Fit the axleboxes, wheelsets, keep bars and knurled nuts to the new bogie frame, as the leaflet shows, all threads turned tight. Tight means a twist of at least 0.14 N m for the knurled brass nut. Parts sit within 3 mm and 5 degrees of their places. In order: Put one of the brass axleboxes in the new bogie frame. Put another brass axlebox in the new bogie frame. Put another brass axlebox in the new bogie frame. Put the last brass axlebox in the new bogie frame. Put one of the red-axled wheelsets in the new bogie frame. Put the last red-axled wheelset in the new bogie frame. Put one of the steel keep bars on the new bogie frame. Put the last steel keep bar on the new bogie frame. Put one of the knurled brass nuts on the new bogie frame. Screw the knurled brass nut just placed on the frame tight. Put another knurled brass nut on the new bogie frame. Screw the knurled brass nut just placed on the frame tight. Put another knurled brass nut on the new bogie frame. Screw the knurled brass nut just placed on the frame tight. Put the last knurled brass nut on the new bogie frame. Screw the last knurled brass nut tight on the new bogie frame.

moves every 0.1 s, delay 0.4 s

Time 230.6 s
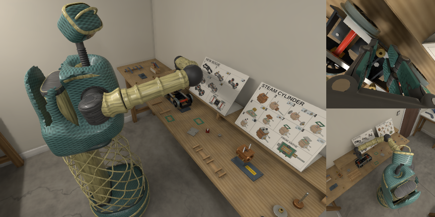C537 R531689579500600500591500458024e540606462

R500500500500500500476
hold
hold
hold
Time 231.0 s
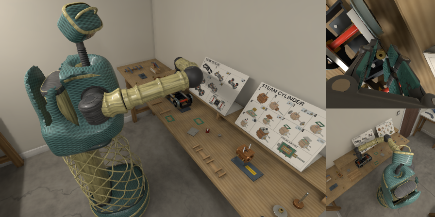C537 R531691579500600500593500462024e540607462

R500500500500502500500
R499500501500519500500
R499500501500539500500e498494502
R499500500501547500500
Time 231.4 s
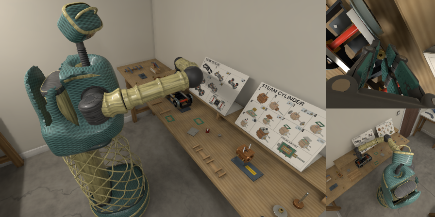C537 R532691579500600500593500462016e540607462

R499500501501549499500e498492501
R499500501500550499500
R499500501500550500500e496488504
R499500501501551500500e497490503
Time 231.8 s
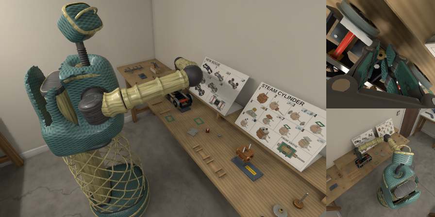C537 R532691579500600500571500430016e539604463

R499500501501552499500e497490503
R499500501501552499500
R499500501501552499500e495487504
R499500501500551499500
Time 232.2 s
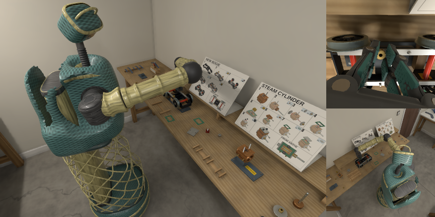C537 R531691579500600500502500400016e538599464

R499500501501551500500e494485505
R499500501501552499500e494485505
R499499501500552499500e493485506
R499499501500552499500
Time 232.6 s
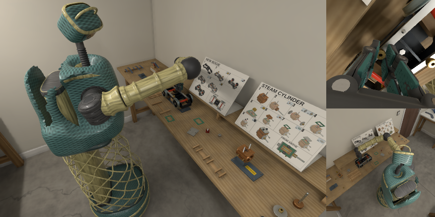C537 R531691579500600500430500429016e535594466

R499499500501551499500e492483506
R499499500501551499500
R499499500501552499500e490482508
R499499500500552500500
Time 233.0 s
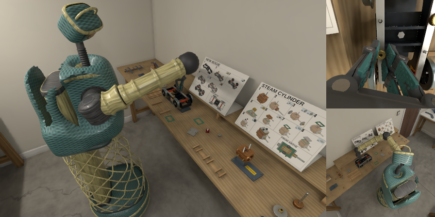C537 R531691579500600500400500501016e532587469

R499499500500552500500e487481511
R499499500500553499500
R499499500500554499500e483479513
R499499500500555499500
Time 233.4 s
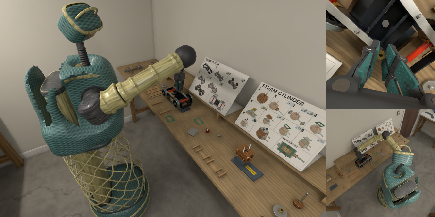C537 R531691579500600500431500572016e528579472

R499499500501555499500e481479515
R499498500501554499500
R499498500500554499500e477479518
R499498500500553499500
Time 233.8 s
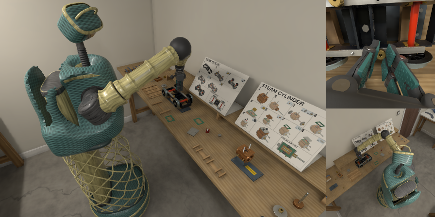C537 R531691579500600500506500600016e521570478

R499498500500535499500
R499498500500513499500
Re499499500
R499498501
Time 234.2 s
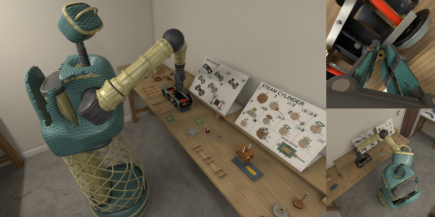C537 R531691579499600500578500562016e511562485

hold
R499498501500499500510
R499494501500499500508
R500491501500498500500
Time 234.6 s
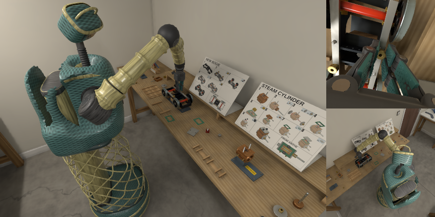C537 R531692579500600500590500544016e509561487

R500493500500481500500
R500498499500459500500e519512483
R501500499500448500500
R502501499499446500500e524522482
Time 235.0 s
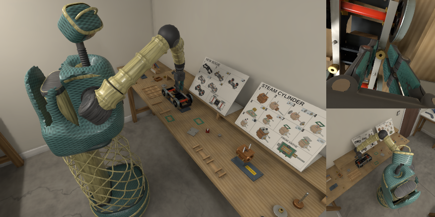C537 R531690580500600500590500544024e509560486

R500500500499446500500
R499500501499446501500e520522485
R500500500499446501500
R500501500499446501500e516522487
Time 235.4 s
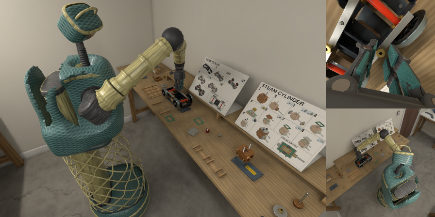C537 R531689579500600500547500588024e518567479

R499501500500447500500
R499501500500448500500e513520489
R500499500499448500500
R500500500499448501500e511519492
